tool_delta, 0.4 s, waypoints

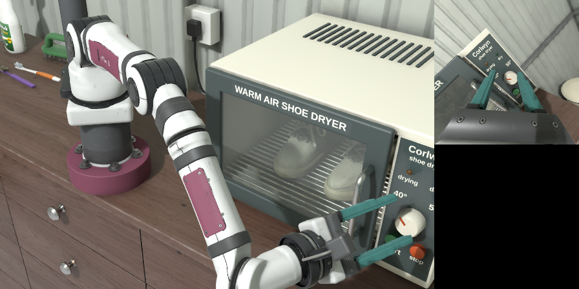R 243 475 552, 87 3 49, 32 73 -61, 48. Camera 636, 0 53 85, 100 0 0

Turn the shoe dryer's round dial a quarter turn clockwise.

R479522514521524514500
